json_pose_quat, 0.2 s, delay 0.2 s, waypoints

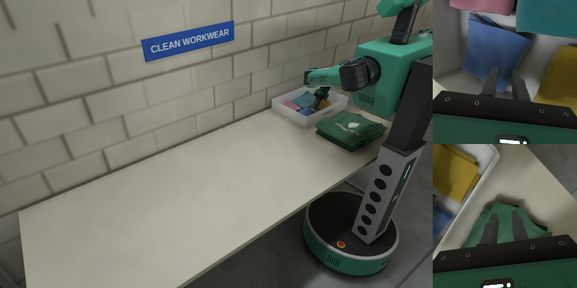R 374 -308 187, 0 0 -100, -63 -77 -1, 24. L 530 -123 60, -2 52 -86, 2 -86 -52, 24. Base. Camera -605 1354 1025, 70 -41 -58, -54 -84 -5
{"right": {"position": [0.374, -0.308, 0.187], "rotation": [0.003, -0.942, 0.335, -0.001], "gripper": 0.024}, "left": {"position": [0.530, -0.123, 0.060], "rotation": [0.268, -0.963, -0.014, 0.004], "gripper": 0.024}, "base": [0.000, 0.000, 0.000]}

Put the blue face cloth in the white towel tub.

{"right": {"position": [0.375, -0.308, 0.187], "rotation": [0.002, -0.942, 0.334, -0.001]}, "left": {"position": [0.531, -0.124, 0.062], "rotation": [0.268, -0.963, -0.014, 0.005]}, "base": [0.000, 0.000, -0.001]}
